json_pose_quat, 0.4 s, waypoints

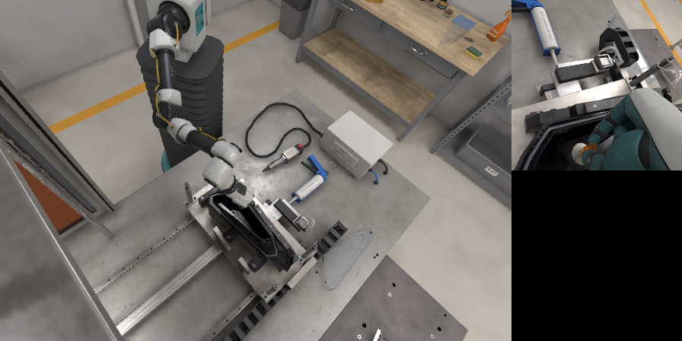R 447 -621 269, -18 6 -98, 98 13 -17, 0, tips 15 35 124, 16 56 125, 6 45 63, -10 42 56, -22 42 51. Base. Camera 519 -1032 1182, -4 51 -86, 96 27 11
{"arm": {"position": [0.447, -0.621, 0.269], "rotation": [0.086, -0.659, -0.746, 0.037], "gripper": 0.000, "thumb": [0.015, 0.035, 0.124], "index": [0.016, 0.056, 0.125], "middle": [0.006, 0.045, 0.063], "ring": [-0.010, 0.042, 0.056], "little": [-0.022, 0.042, 0.051]}, "base": [0.000, 0.000, 0.000]}

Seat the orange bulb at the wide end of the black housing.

{"arm": {"position": [0.446, -0.621, 0.232], "rotation": [0.081, -0.660, -0.746, 0.035], "thumb": [0.016, 0.046, 0.121], "index": [0.018, 0.046, 0.121], "little": [-0.021, 0.042, 0.051]}}
